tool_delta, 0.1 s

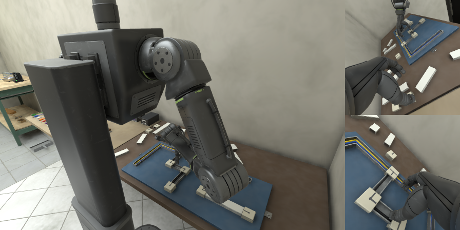R 16 533 673, -3 100 -4, 57 5 82, 59, tips 12 4 105, 20 76 106, 6 77 105, -8 33 55, -18 33 50. L -247 440 984, 0 100 0, -85 0 53, 50, tips 13 -8 105, 20 -71 105, 5 -70 105, -9 -34 56, -18 -33 50. Base. Camera 580, -2 42 91, 100 5 0

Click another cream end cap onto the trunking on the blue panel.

R539563496497500500498t500500500i500498500m500497500r500500499l500500500 L500500501500500500501t500499499i500500500m500499500r500500500l501500499 B500500500
